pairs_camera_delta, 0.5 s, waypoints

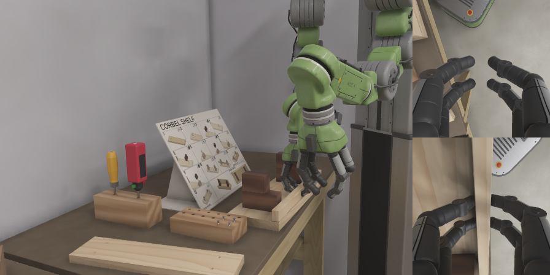R 283 162 1181, 5 99 16, 87 4 -49, 12, tips 19 -12 142, 18 16 143, -18 16 143, -18 -12 143. L 254 103 816, 21 91 35, 73 9 -68, 17, tips 19 16 147, 18 -17 147, -18 -16 146, -18 17 146. Base. Camera 420, -4 -98 -17

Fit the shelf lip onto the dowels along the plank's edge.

R: position x=-1 y=-21 z=-3 rotation rx=+0.3 ry=+0.0 rz=-0.1 grip=+1 thumb thumb_x=+0 thumb_y=+0 thumb_z=+0 index index_x=+0 index_y=+0 index_z=-1 middle middle_x=+0 middle_y=+0 middle_z=-1 ring ring_x=+0 ring_y=+1 ring_z=+0 | L: position x=-1 y=+1 z=-1 rotation rx=+0.0 ry=+0.0 rz=-0.1 grip=-1 thumb thumb_x=+0 thumb_y=-1 thumb_z=-1 index index_x=+0 index_y=+0 index_z=+0 middle middle_x=+0 middle_y=+0 middle_z=+0 ring ring_x=+0 ring_y=+0 ring_z=+0 | base forward=+0 left=+0 turn_left=+0.0
